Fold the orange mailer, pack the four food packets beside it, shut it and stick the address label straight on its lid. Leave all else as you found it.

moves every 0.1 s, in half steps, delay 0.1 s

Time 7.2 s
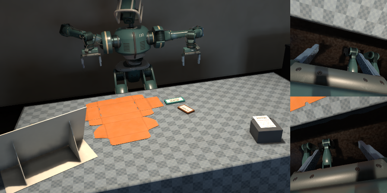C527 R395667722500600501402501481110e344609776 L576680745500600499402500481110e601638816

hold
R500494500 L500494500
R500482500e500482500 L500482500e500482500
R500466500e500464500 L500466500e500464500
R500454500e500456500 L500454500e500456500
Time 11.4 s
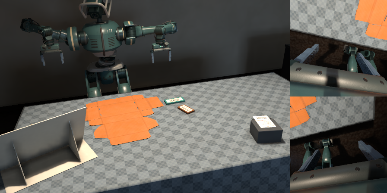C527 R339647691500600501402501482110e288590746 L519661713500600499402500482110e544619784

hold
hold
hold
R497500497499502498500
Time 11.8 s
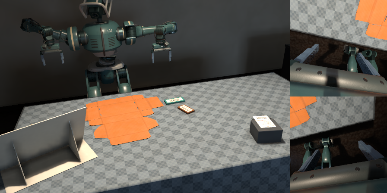C527 R339647691500600501402501482110e288590746 L519661713500600499402500482110e544619784

R491502489496506495500
R482504479493508494500
R475506472492512491500
R469510463488516488500e481540512
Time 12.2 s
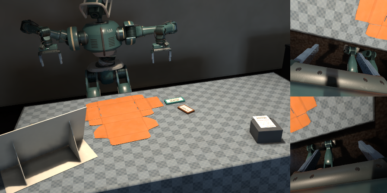C527 R335648686505600496401505488110e285595747 L520661713500600499402500482110e544619784

R462516457487518486500e479548513
R457522451487520484500e478562509
R457530444486522482500e480572504
R460542441486522482500e484584498
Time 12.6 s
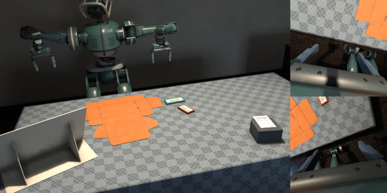C527 R326653676517597485401517502110e280608749 L519661713500600499402500482110e544619784

R466554436488522481500e489592489
R479562431490520481500e497594477
R493572427490516482500e509594466
R512580421492512486500e520592455
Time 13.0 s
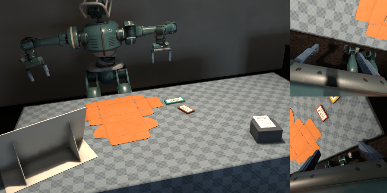C527 R322667661528593474406532514110e280629744 L519661713500600499402500482110e544618784

R535580418492508491500e531584441
R555576416493502494500e543574432
R575570416492498497500e553564425
R594560414490494502500e563552419
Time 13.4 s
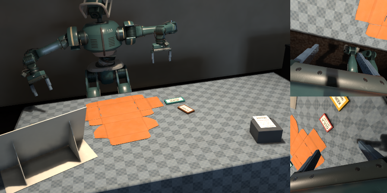C527 R331682645532590470409538515110e286643733 L519661713500600499402500482110e544619784

R606546418488490507500e570538418
R619532421487486510500e577522415
R621516427485484515500e581508420
R617502433482482519500e580494427
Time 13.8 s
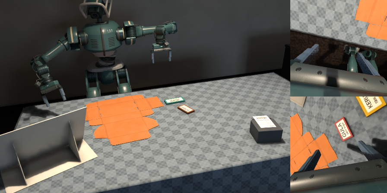C527 R359692626529589465405531502110e307652711 L519661713500600499402500482110e544619784

R615490438480482519500e579486436
R605478446478482520500e576480444
R594470456478484520500e568472451
R583468460480486519500e563470460
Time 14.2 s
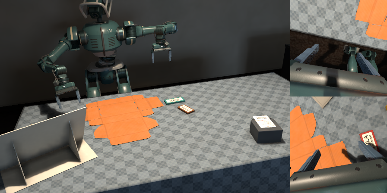C527 R383688614521586454402516485110e324647698 L519661713500600500402500482110e544619784

R571468468481488517500e555474470
R557470476482490514500e543476478
R544474481485492511500e532480484
R529480487490494507500
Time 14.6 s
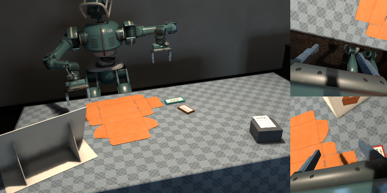C527 R395682609516582445403503476110e333643693 L519661713500600500402500482110e544619784

R515490494495496504500
R504498498
hold
hold
R500518500500500500460 L489524455493498499460
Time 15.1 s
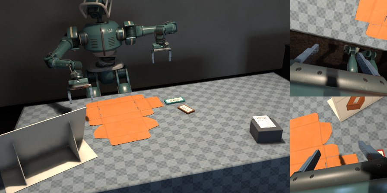C527 R398680608515581443403500474110e336641692 L519661713500600499402500482110e544619784

R502536499500500500460 L480546406486498497460
R501548497500500500460 L476556388485498495460
R499544498500500500460 L475556389483498496460
R500542500500500500460 L475554389481498497460
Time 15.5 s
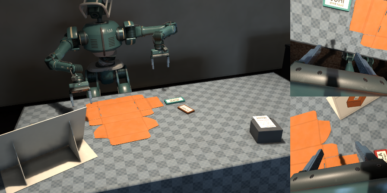C527 R398688607515581443403500474083e337645693 L516671694502600491402500480087e542618767

R500542500500500500460 L476554388481496495460e473506420
R500544500500500500460 L476556388481496495460e465504417
R500544500500500500460 L475556389481498497460e461516419
R502542499500500500460 L475554389481498497460e456528423
